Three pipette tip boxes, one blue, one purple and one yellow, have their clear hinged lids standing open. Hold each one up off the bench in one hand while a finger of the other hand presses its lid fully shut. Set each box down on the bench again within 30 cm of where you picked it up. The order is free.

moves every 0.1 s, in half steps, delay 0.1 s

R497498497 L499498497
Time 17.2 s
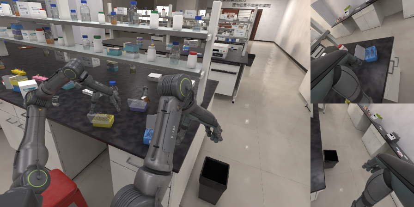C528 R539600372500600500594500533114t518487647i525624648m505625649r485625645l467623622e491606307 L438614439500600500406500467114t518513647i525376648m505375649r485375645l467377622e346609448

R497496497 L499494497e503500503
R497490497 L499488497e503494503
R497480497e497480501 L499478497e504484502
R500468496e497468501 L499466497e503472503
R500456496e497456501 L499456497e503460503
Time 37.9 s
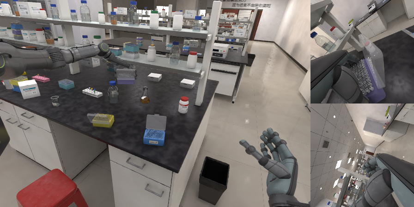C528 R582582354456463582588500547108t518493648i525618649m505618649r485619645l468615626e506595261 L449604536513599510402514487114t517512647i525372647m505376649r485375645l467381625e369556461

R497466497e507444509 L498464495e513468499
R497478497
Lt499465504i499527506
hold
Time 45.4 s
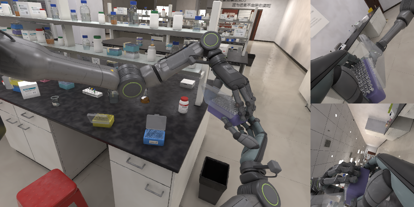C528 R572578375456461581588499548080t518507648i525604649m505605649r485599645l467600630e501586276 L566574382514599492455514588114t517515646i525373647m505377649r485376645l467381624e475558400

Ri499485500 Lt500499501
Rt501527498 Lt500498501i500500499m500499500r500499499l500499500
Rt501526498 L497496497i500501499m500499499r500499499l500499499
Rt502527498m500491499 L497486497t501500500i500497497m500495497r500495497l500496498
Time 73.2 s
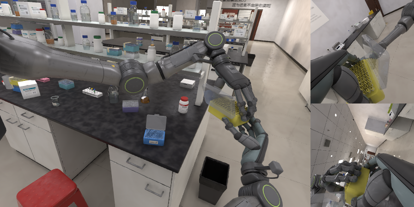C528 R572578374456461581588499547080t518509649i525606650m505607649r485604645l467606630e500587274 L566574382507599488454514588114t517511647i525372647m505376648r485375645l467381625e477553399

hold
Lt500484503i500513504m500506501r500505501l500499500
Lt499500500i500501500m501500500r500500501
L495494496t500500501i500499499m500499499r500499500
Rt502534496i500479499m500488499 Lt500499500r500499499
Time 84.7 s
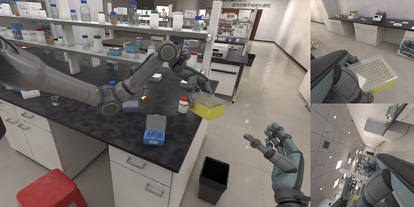C528 R584577353456463582588500547108t518492648i525618649m505619649r485619645l467618625e507586262 L545581406518589457413495452081t518491649i525391651m505392649r485392645l467389628e446587415

L374540574501472503500
L374542574501472503500
L374542574500472504500
L375542572500472504500t499473498r500504500
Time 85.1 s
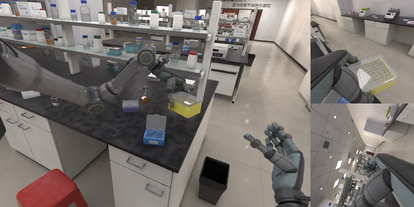C528 R584577353456463582588500547108t518492648i525618649m505619649r485619645l467618625e507586262 L526587418524589461421494439081t518491649i525391651m505392649r485392645l467389628e426593426

L373542571501472503500
L374542569501472503500
L374544569501472503500
L374544569501474503500
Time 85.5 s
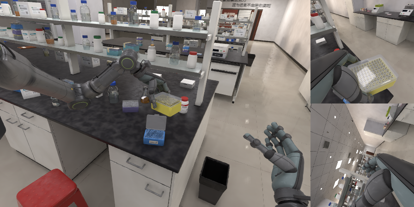C528 R583577354456463582588500547108t518492648i525618649m505619649r485619645l467618625e507586262 L507594430528590466432494427081t518491649i525391651m505392649r485392645l467389628e402594436

L374546569501474503500
L375546567501474503500
L375546567501472503500
L376546566501472503500
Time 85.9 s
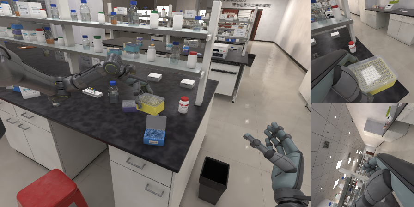C528 R583577354456463582588500547108t518492648i525618649m505619649r485619645l467618625e508586262 L487602442532590471443493418081t517491649i525391651m505392649r485392645l467389628e376588444

L375546567502472501500
L376548566502474501500
L376550566502474501500
L376552564501472503500
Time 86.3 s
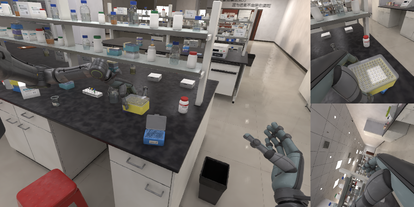C528 R583577354456463582588500547108t518492648i525618649m505619649r485619645l467618625e508585262 L468610453535591476456494410081t517491649i525391651m505392649r485392645l467389628e351575448

L378554566501472503500
L378556565501472503500
L380560565501472503500
L381564563501472503500
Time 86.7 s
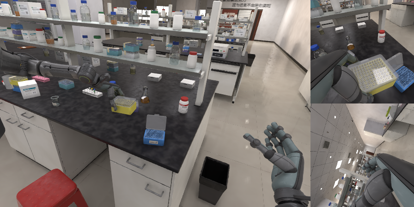C528 R583577353456463582588500547108t518492648i525618649m505619649r485619645l467618625e508585262 L449619464538591482470494405081t517491649i525391651m505392649r485392645l467389628e334561448

L384566562502472501500
L384574561502476501500
L389578558502482501500
L397590555
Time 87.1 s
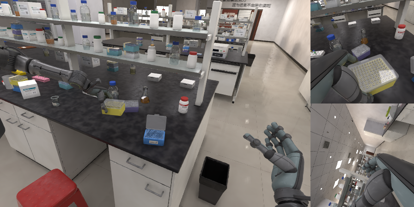C528 R583577354456463582588500547108t518492648i525618649m505619649r485619645l467618625e508585262 L431630475539591488485494401081t517491649i525391651m505392649r485392645l467389628e323554445

L406596550502494501500
L423600540
L443594528502498501500
L463582517
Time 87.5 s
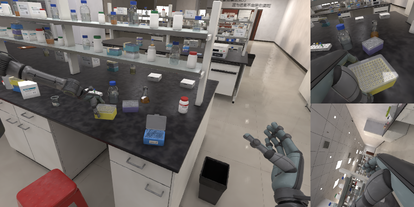C528 R583577354456463582588500547108t518492648i525618649m505619649r485619645l467618625e508585262 L416645483540591490489494401081t517491649i525391651m505392649r485392645l467389628e316559438

L477568508
L488552504
L494540500
L496526498
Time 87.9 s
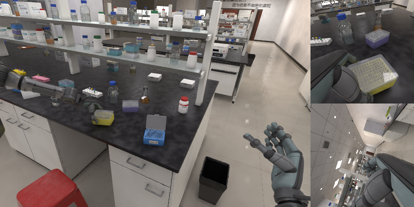C528 R583577354456463582588500547108t518492648i525618649m505619649r485619645l467618625e508585262 L411658486539591490489494401081t517491649i525391651m505392649r485392645l467389628e315571432

hold
hold
hold
hold
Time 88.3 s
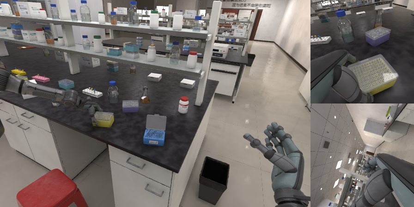C528 R583577353456463582588500547108t518492648i525618649m505619649r485619645l467618625e508585262 L411661486539592491489494401081t518491649i525391651m505392649r485392645l467389628e316574430

hold
L497498497t500486500i500506501m500507500r500502500
Lt500499500i500500501m500500501r500500501
Lt500501500i500499500m500499500r500499500l500499500
L499498497r500499500
Lt500499500i500502500m500499499r500498500l500499500
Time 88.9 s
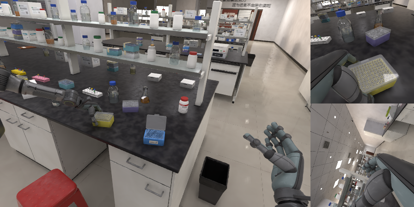C528 R583577354456463582588500547108t518492648i525618649m505619649r485619645l467618625e508585262 L411661486539592491489494401087t518494649i525387651m505391649r485391645l467388628e316574430

Lt500499501m500499500r500498500l500499499
Lt500504501i500496500m500494500r500495500l500496498
Lt500514499i500487496m500489500r500489500l500492496
Lt500518497i500482494m500487500r500487500l499489495
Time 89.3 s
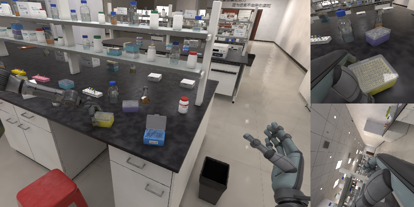C528 R583577353456463582588500547108t518492648i525618649m505619649r485619645l467618625e508585262 L411661486539592490490494401095t518498650i525383651m505387649r485387645l468389628e316574430

Lt500518495i500483493l499489495
L499496497t500507498i500494497
L494484498t501500500i500502500
L487464501t500497501i500505502
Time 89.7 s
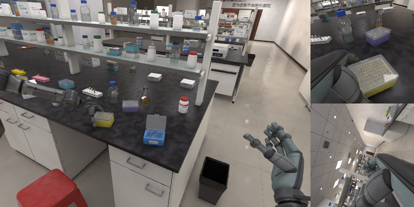C528 R583577354456463582588500547108t518492648i525618649m505619649r485619645l467618625e508585262 L411661486539592491490494401114t518515646i525368644m505376649r485375645l467379623e316574430

L481434499t500498501l499499499
L482406497i500503502
L498388484t500502499i500499500m500497499r500497499l499496497
L526382469500502500500t500507497i500495497m500494497r500494497l500496497
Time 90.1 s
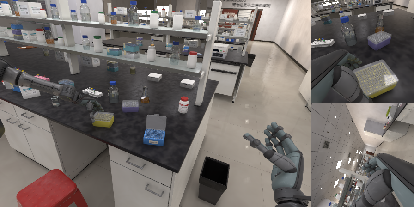C528 R583577354456463582588500547108t518492648i525618649m505619649r485619645l467618625e508585262 L408651486539592491490495401114t518513647i525372647m505376649r485375645l467381624e313564434

L555394456504510502500t500510495i500491495m500491495r500491495l499489493
L578414448509522504500t500512493i500489492m500490493r500489493l499485490
L587436447513534505500t502509493i500491493m500490493
L586452449517542507500t498505496i500495496r500494495
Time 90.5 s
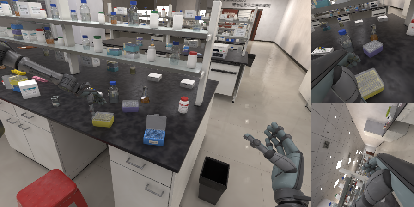C528 R583577353456463582588500547108t518492648i525618649m505619649r485619645l467618625e508585262 L416635480537592491484497401114t518524641i525363640m504365643r485364639l467369617e316546442

L583464452517546507500t499502498i500499499l500496496
L582472454519546506500t499501499i500501501
L584476454519546506500
L584480453519546506500i500501501
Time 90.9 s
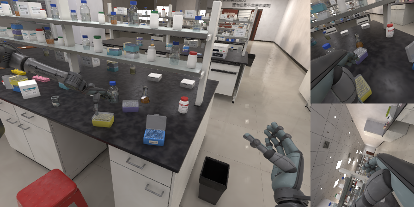C528 R583577354456463582588500547108t518492648i525618649m505619649r485619645l467618625e508585262 L430630473531595492461505408114t518527638i525360638m504360639r485360635l468366614e321550444

L587482451519548506500
L587484451519548506500
L587486451519548506500
L587488451519546506500
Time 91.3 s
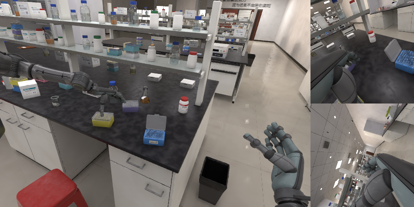C528 R583577354456463582588500547108t518492648i525618649m505619649r485619645l467618625e508585262 L443628466526596495438512422114t518528637i525361639m504360639r485360635l468366615e326562444

L588492450519546506500
L590494450519546506500
L589496452519548506500
L589498452521548507500
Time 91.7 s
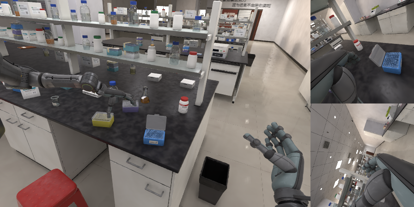C528 R583577354456463582588500547108t518492648i525618649m505619649r485619645l467618625e508585262 L457627459521598499420517442114t518528637i525361639m504360639r485360635l468366615e336576442

L586500453521548507500
L586502453521546507500
L584504454519546506500
L583508456519546506500
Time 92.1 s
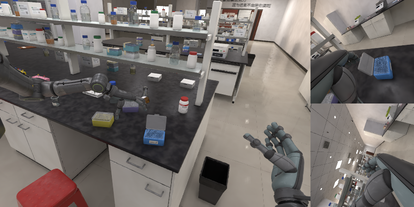C528 R583577354456463582588500547108t518492648i525618649m505619649r485619645l467618625e508585262 L471628453518598505408518467114t518528637i525361639m504360639r485360635l468366615e350589438

L580512457519546506500
L579518461519546506500
L580528464519546506500
L584540465519544506500
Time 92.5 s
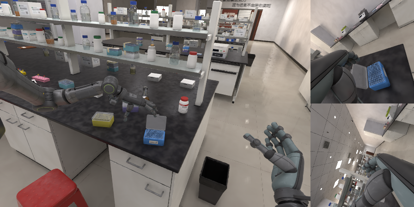C528 R583577354456463582588500547108t518492648i525618649m505619649r485619645l467618625e508585262 L484630447516598511402517493114t518528637i525361639m504360639r485360635l468366615e366600433

L582558469516536504500
L573574476
L555580486
L536574496502504501500
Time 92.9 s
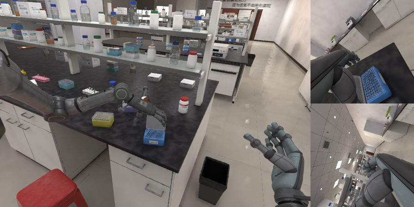C528 R584577354456463582588500547108t518492648i525618649m505619649r485619645l467618625e508586262 L497640443516598515402514512114t518528637i525361639m504360639r485360635l468366615e381608425

L520554499
L508530501
hold
L499502497
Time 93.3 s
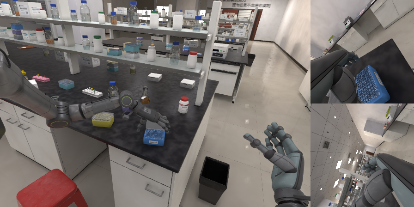C528 R583577354456463582588500547108t518492648i525618649m505619649r485619645l467618625e508586262 L501649443515598515402513514114t518528637i525361639m504360639r485360635l468366615e387612420

hold
hold
hold
hold
L502516501
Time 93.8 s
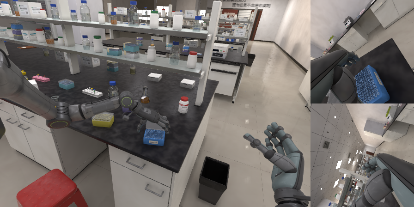C528 R583577354456463582588500547108t518492648i525618649m505619649r485619645l467618625e508586262 L501649443515598515402513513114t518528637i525361639m504360639r485360635l468366615e387612419

L507534505
L508550508
L510554508t500499501i500502501m500502501r500501501l499509507
L508548508t500495504i500505504m500505504r500504503l499514509
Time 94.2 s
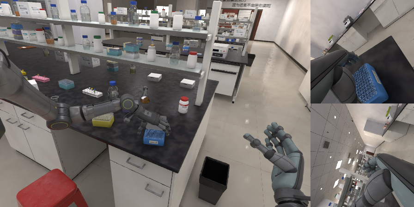C528 R583577354456463582588500547108t518492648i525618649m505619649r485619645l467618625e508586262 L502654444515598515402513513114t518528637i525361639m504360639r485360635l468367615e388613418

L505540504t500492506i500508506m500509506r500507506
L504524502t500490507i500510507m500510507r500510507
Lt500491505i500511506m500511506r500511507l499501500
Lt500492504i500512505m500511504r500511504
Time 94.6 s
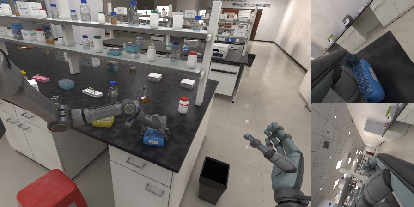C528 R583577354456463582588500547108t518492648i525618649m505619649r485619645l467618625e508586262 L503661445515598515402513513114t518519644i525369646m504370647r485369642l468384626e389614416

Lt501496501i500504501m500511501r500511502
Lt501489504i500508503m500500499r500505500l499494497
Lt501485505m500497500r500501500
Lt500482506m500498500r500502501
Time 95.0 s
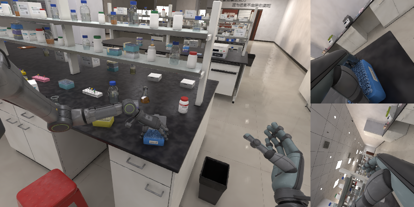C528 R583577353456463582588500547108t518492648i525618649m505619649r485619645l467618625e508585262 L503661445516598515402514514114t518521644i525370646m504376648r485376644l468385626e390614416

Lt500485504i500510503
hold
hold
Li500509503m500501500r501504501
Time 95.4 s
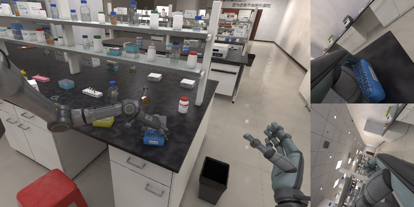C528 R583577354456463582588500547108t518492648i525618649m505619649r485619645l467618625e508585262 L503661445516598515402514513114t518513646i525372646m504375648r485376644l468383626e390614416

Lt499490503i500509503m500502500
L499488497
L499466497t499487503i500511504
L502436494
L508404492t499484504i500513504m500502500
L513382484
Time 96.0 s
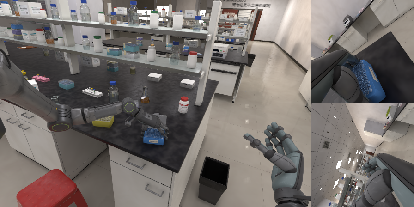C528 R583577354456463582588500547108t518492648i525618649m505619649r485619645l467618625e508586262 L503658445515598515402513513114t518514646i525371646m504375648r485376645l468383626e389614417

L521368474500504500500t500482504i499514504m500502500r500504501
L530366465500510500500
L541368454500520500500t500479505m501503501
L551374445500528500500t500480504i500515505m501504501r500505501
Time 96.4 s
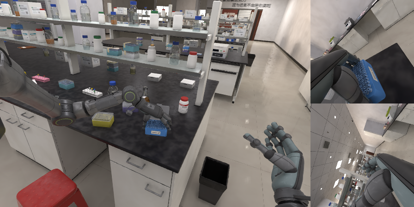C528 R583577354456463582588500547108t518492648i525618649m505619649r485619645l467618625e508586262 L506639442516598515402514515114t518513646i525371647m504375648r485376645l468383626e392609422

L559380436500534500500
L566388430500536500500t499477504i499518505
L571394423500536500500
L574400420500536500500t500476504i499519505m500505500r500506501
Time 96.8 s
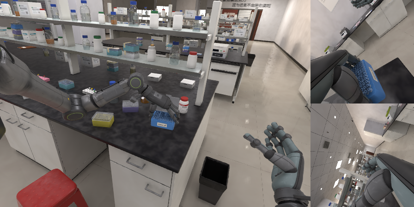C528 R583577354456463582588500547108t518492648i525618649m505619649r485619645l467618625e508586262 L515620433518597513406514531114t518513647i525371647m505376649r485376645l468383626e405604426

L577406417500536500500t500475504
L579410413500536500500
L581414412498536499500t499473505i500520506m500506501r501507501
L583416409498536499500
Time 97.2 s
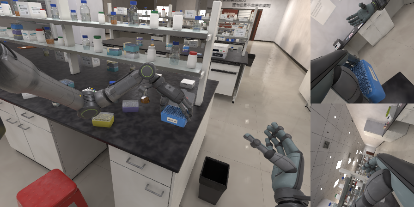C528 R583577354456463582588500547108t518492648i525618649m505619649r485619645l467618625e507586262 L527606421520598509414513548114t518512647i525372647m505376648r485376645l468383625e423598423

L585418409500536500500t499471505i500522506m500507501
L584420407500536500500t500468505i499522506
L586422408500538500500
L586424408500538500500t500466505i499523506r500508502
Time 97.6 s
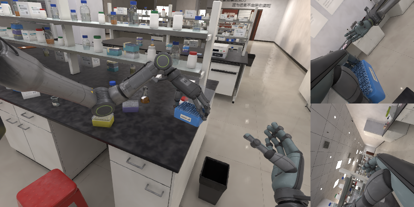C528 R584577354456463582588500547108t518492648i525618649m505619649r485619645l467618625e507586262 L541593407521598505425513565114t517513646i525371647m505376649r485376644l467383625e443589416

L586424408501540498500
L582428411501540498500t500464504i499524506m501508501
L575434416501538498500
L565442427499534497500t500463504i499526506m501509501
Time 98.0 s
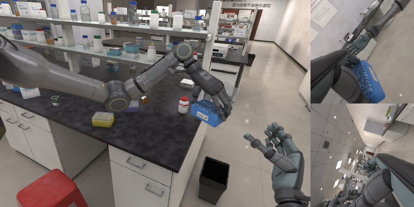C528 R584577353456463582588500547108t518492648i525618649m505619649r485619645l467618625e507586262 L555582393521598500440513579114t518512647i525371647m504376649r485376645l467383625e461576407

L551454443499526497500
L534466460499518497500
L516480476
L505490489500504500500
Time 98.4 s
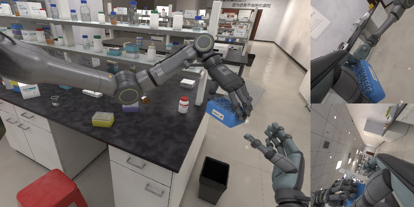C528 R584577353456462582588500547108t518492648i525618649m505619649r485619645l467618625e507586262 L565575383521598496454514588114t518511647i525371647m505376649r485376645l467383625e472564400

hold
hold
hold
R484496517
